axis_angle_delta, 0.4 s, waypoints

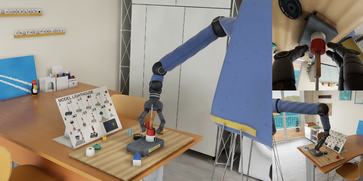R 708 -166 118, -25 40 -88, -85 -52 1, 58, tips 0 -41 177, 15 40 178, -15 39 178. Base. Camera -431 1226 834, 65 -71 -26, -73 -68 4

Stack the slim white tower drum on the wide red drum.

position: 3.1 -2.8 3.5; gripper: 6.2; thumb: 0.0 -0.1 0.0; index: 0.0 0.2 0.0; middle: 0.0 0.2 0.0
base: 0.0 0.0 0.0
